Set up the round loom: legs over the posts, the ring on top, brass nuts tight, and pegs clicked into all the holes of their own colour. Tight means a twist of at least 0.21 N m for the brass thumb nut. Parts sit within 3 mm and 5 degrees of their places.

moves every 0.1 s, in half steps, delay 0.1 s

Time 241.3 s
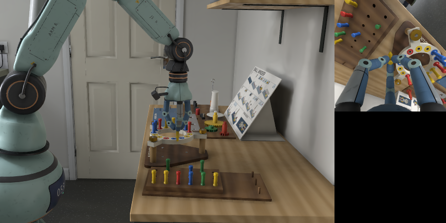C515 R510582529501600500487501599007t500489646i510506646m489506646e446466504

R427480582
R431484577502502503500
R452506554
R476524528501500502500
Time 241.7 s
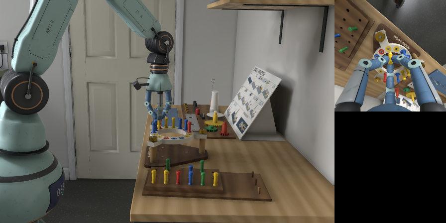C515 R494578546501600500488500599007t500489646i510506646m489506646e438462507

R492520513
R498508504
hold
hold
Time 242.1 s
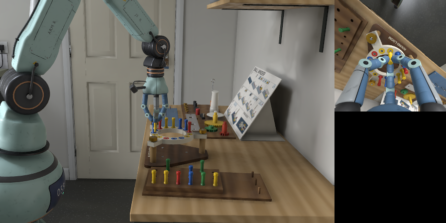C515 R492582549500600500488500599007t500489646i510506646m489506646e438463509

hold
hold
hold
R499508498502500499500
R499514498504500499500
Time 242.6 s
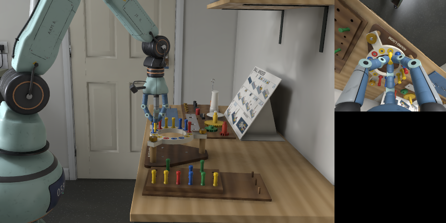C515 R492582549500600500488500599007t500489646i510506646m489506646e438463509

R499518498
R502520499
R500522500
R500524500
